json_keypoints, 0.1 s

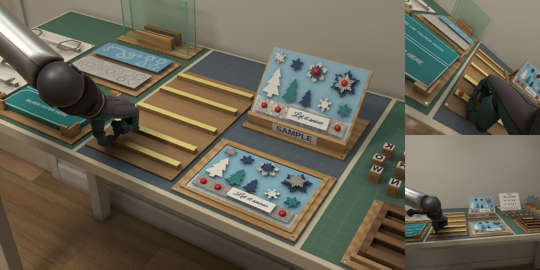R 397 -244 8, 6 -2 -100, 93 -36 6, 1, tips 18 34 106, 19 57 108, 7 44 70, -10 40 62, -21 40 56. Base. Camera -425 -612 644, 80 18 -58, 21 -98 -2
{"arm": {"points": [390.4, -241.7, 128.1, 387.6, -240.3, 7.7, 407.2, -247.8, 9.0], "thumb": [18.0, 34.2, 105.9], "index": [18.5, 56.8, 107.6], "middle": [6.8, 43.7, 70.0], "ring": [-9.8, 40.2, 62.2], "little": [-20.8, 39.9, 56.3]}, "base": [0.0, 0.0, 0.000]}

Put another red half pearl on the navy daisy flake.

{"arm": {"points": [390.3, -241.7, 136.2, 388.0, -240.5, 15.8, 406.7, -247.7, 17.0], "thumb": [18.0, 40.0, 103.6], "index": [19.5, 51.5, 104.4], "middle": [6.8, 43.7, 67.0], "ring": [-9.8, 40.1, 59.2], "little": [-20.4, 39.6, 55.0]}, "base": [-0.2, 0.1, 0.000]}
